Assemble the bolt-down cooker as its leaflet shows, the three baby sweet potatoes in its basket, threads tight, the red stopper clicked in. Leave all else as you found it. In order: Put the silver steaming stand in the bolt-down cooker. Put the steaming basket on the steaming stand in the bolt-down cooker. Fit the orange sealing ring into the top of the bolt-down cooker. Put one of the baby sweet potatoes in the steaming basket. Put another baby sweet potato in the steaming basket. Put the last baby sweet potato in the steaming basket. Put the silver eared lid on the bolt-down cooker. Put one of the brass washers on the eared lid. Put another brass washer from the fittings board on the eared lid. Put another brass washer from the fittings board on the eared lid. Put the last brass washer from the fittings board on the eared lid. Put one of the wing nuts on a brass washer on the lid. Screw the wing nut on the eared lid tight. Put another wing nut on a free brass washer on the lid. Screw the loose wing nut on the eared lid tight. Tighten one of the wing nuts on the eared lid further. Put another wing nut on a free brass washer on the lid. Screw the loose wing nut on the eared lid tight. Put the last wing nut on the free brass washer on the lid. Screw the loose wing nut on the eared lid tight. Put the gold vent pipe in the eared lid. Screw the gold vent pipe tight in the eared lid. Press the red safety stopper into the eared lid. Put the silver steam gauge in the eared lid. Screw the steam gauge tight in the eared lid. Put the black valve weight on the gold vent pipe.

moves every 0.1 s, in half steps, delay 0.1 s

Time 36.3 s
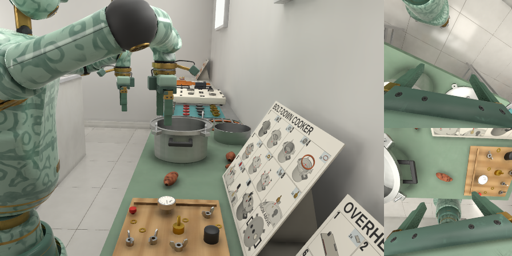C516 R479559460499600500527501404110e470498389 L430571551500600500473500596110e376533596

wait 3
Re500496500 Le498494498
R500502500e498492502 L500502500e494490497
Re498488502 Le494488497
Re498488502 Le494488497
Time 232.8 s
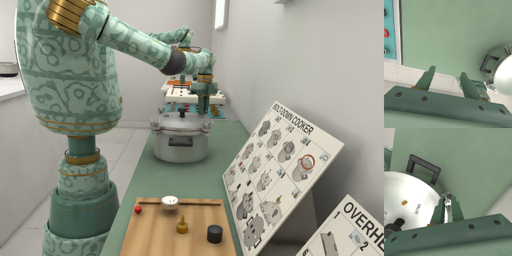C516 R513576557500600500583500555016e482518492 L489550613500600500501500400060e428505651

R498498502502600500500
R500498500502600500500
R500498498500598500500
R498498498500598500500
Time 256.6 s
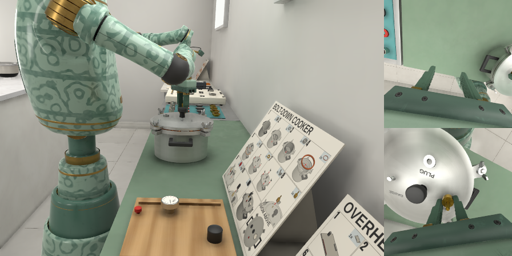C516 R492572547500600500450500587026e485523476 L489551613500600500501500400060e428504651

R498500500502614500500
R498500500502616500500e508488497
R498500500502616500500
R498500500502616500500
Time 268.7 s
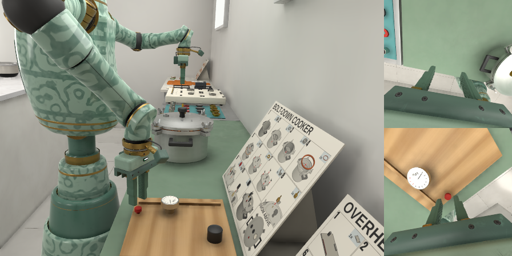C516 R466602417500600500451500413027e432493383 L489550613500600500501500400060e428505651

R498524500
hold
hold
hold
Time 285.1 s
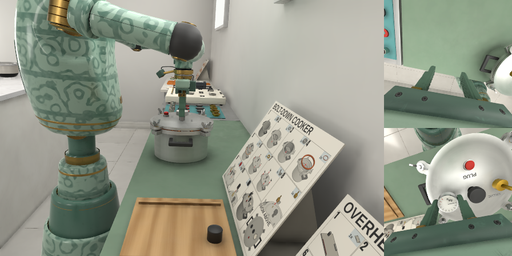C516 R491568515500600500515500599044e492504444 L489551613500600500501500400060e428505651

R502504498500612498500
R502504498500614498500
R502504498500612498500
R502504498502612498500e500490502
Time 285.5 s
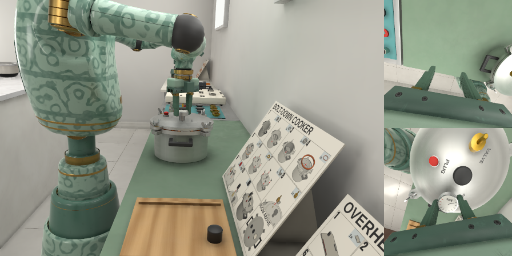C516 R491568515500600500584500554044e494499445 L489550613500600500501500400060e428505651

R502504498502610498500
R502504498500612498500
R502504498500612498500
R502504498500612498500
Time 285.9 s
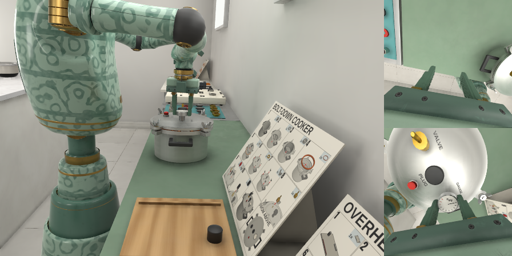C516 R491568515499600500596501473044e494496445 L489550613500600500501500400060e428504651

R502504498500612498500
R502504496500612498500
R502504496500612498500
R504504496500614498500
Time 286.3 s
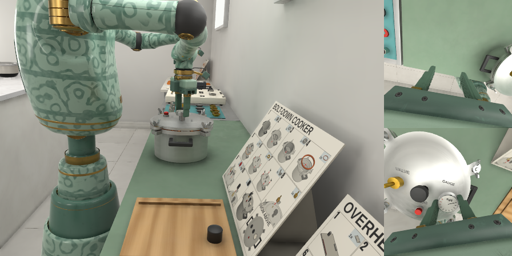C516 R491568515499600501543501409044e495491447 L489550613500600500501500400060e428504651

R504504496500612498500
R504504496500612498500e501484508
R504504496498602498500
R504504496498564498500
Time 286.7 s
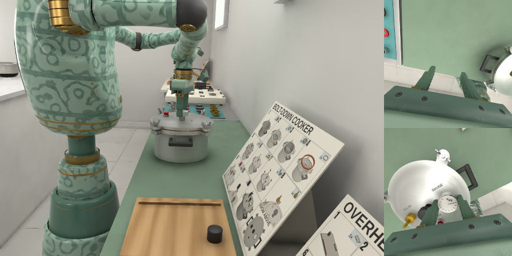C516 R491568515499600501470500405044e495486448 L489550613500600500501500400060e428504651

hold
hold
hold
R504504496498500498514
R504504496498502498511
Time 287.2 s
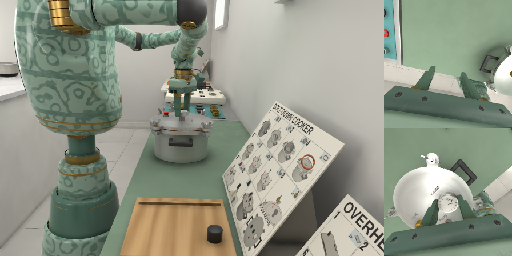C516 R491568515499600501445500417044e495484449 L489550613500600500501500400060e428504651

hold
hold
R498498500500472500500
R498498500500426500500
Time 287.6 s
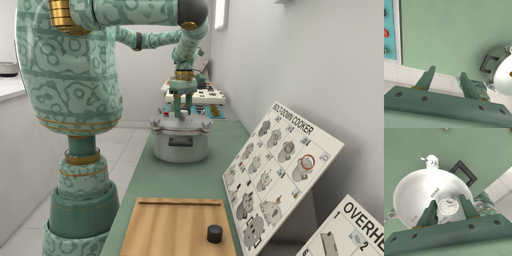C516 R492569515500600500444500417055e495484449 L489550613500600500501500400060e428504651

R498498500500394500500
R498500500498386500500
R500500500498386500500
R500500500500384500500
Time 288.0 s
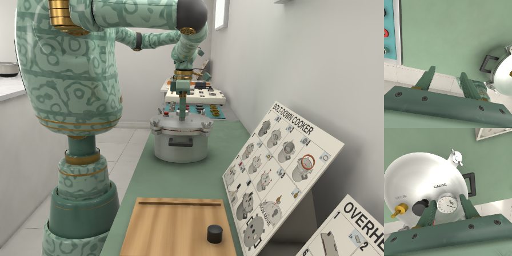C516 R492568515500600500500500400055e495488448 L489550613500600500501500400060e428504651

R500500500500382500500
R498500498498384500500e497528492
R498500498498386500500
R498500500500386500500
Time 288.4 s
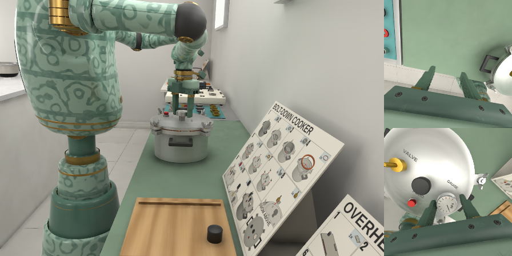C516 R492569515500600500584500446055e494493446 L489550613500600500501500400060e428504651

R500500500500384500500
R500500500498384500500
R498500500498384500500
R498498500500384500500
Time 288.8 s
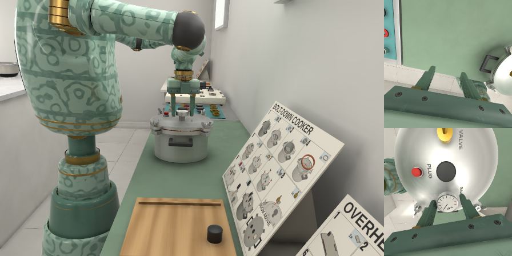C516 R492569515500600500598500520055e494498445 L489550613500600500501500400060e428504651

R500498500500384500500
R500500500500384500500
R500500500500386500500
R498500500500384500500e494528497
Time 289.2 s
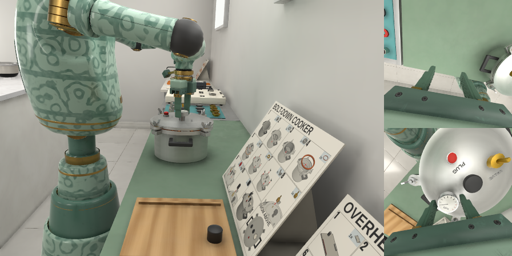C516 R492569515500600500536500593055e493502444 L489550613500600500501500400060e428504651

R498498500500386500500
R498500500500386500500
R500500500500384500500
R500500500500384498500
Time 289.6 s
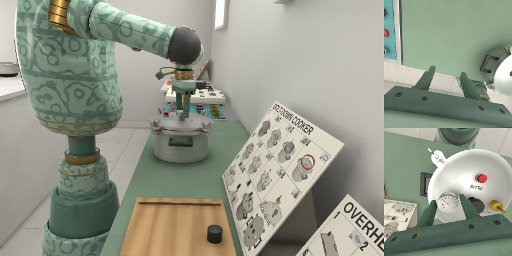C516 R492569515499600500450500587055e491508443 L489550613500600500501500400060e428505651

R498500500500386500500
R498500500500386500500
R500500500500410500460
R500498500500458500460
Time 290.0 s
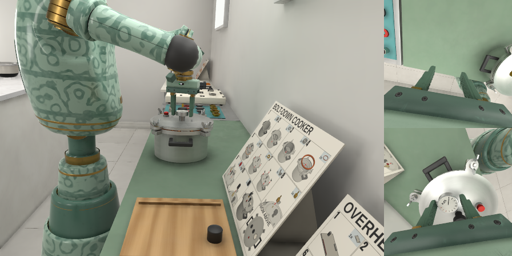C516 R492569515500600500404500527055e490512443 L489550613500600500501500400060e428505651

R500498500500492500460
R500498500500500500490
R500498500500528500490
R500498500500574500490e502492500
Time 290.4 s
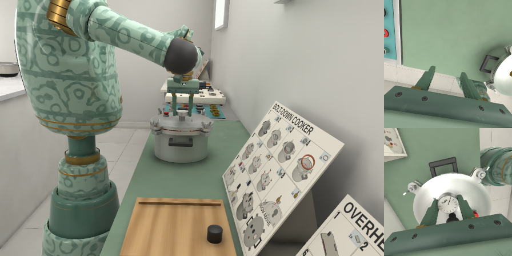C516 R492569515500600500400500497044e490513443 L489550613500600500501500400060e428505651

R500498500500606500500
R500498500500616500500
R500500500500616498500
R500500500500616498500
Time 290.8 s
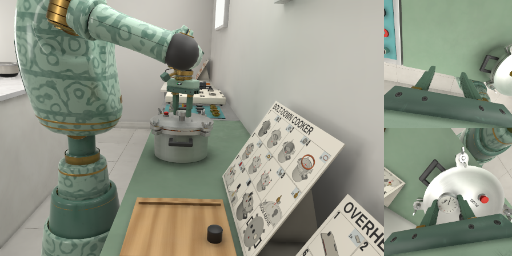C516 R491569515500600500422500562044e491510443 L489550613500600500501500400060e428504651

R500500500500614500500
R500500500500616498500
R500500498500616498500e504484502
R500500498500616500500
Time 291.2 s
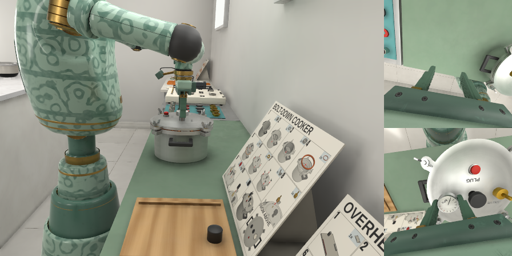C516 R491569515500600500499500600044e492504444 L489550613500600500501500400060e428504651

R500500498500618500500
R500500498500616498500
R500500498500616498500
R500500498502614498500
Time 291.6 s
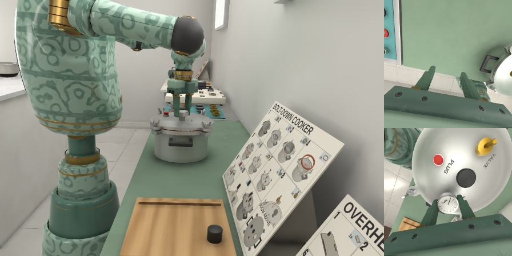C516 R491569515500600500570500571044e493500445 L489550613500600500501500400060e428505651

R500500498502616498500
R500500498500616498500e502484504
R500500498500616498500
R500500498500616498500
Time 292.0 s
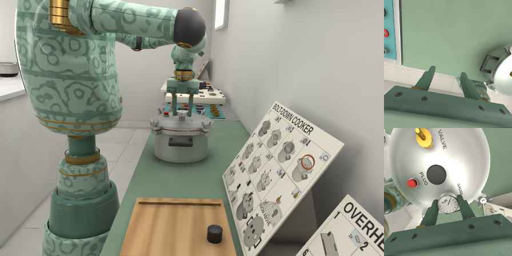C516 R491569515499600500600501490044e494496446 L489551613500600500501500400060e428504651

R500500498500616498500
R500500498500616498500
R500500498500616498500
R500500498500614498500
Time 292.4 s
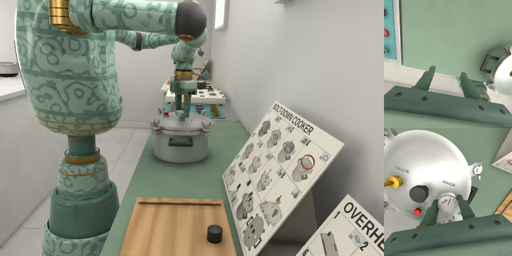C516 R491569515499600500555501416044e495491447 L489551613500600500501500400060e428504651

R500500498500614498500
R500500498500616498500e501484512
R500500498500588500500
R500500498500540500500
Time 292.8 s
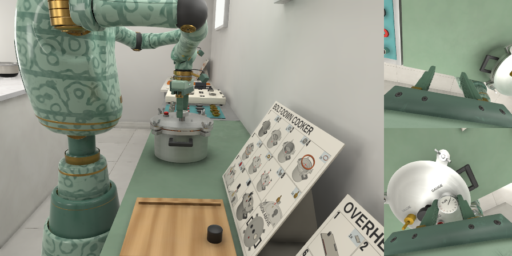C516 R491569515500600500459500409044e495486449 L489551613500600500501500400060e428505651

hold
hold
R500500498500500500514
R500500498500500500511
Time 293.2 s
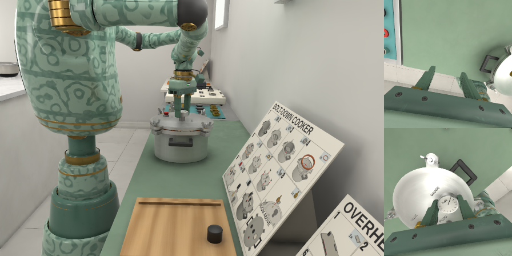C516 R491569515500600500443500417044e495485449 L489550613500600500501500400060e428505651

hold
R500498500
R500498500500492500500
R500498500500450500500
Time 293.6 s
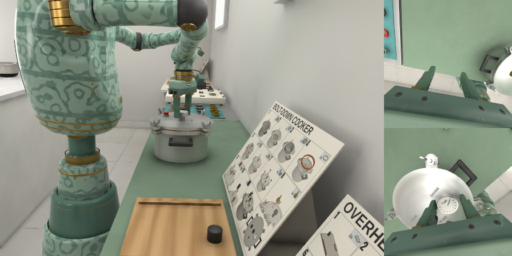C516 R491569515500600500443500418055e495485449 L489550613500600500501500400060e428505651

R498500500498406500500
R498500500498388500500
R500498500500386500500
R498500500500384500500
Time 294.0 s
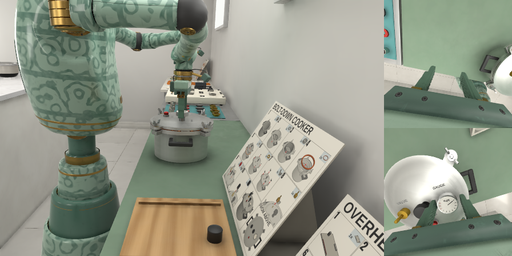C516 R491569515500600500499500400055e495488448 L489550613500600500501500400060e428505651

R498500500500384500500
R500500500498384500500
R500500500498384500500
R498500500500384500500
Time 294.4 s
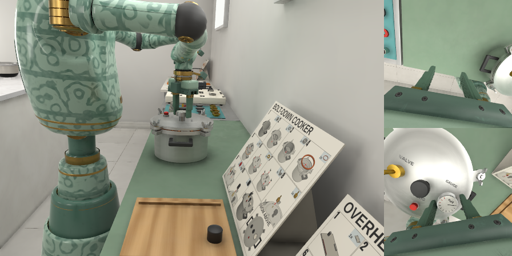C516 R491569515500600500578500437055e495493446 L489550613500600500501500400060e428505651

R498500500500384500500
R498498500498386500500e496528496
R500498500498384500500
R500500500500384500500
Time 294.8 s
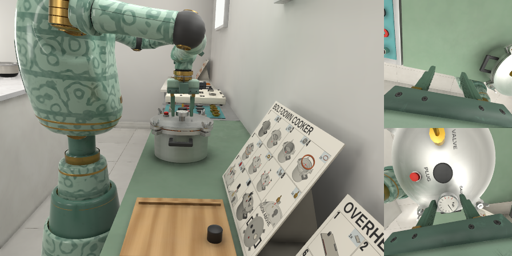C516 R491569515500600500598500520055e494498445 L489550613500600500501500400060e428504651

R500500500500384500500
R498500500500384500500
R498500500500384500500
R498500500500386500500
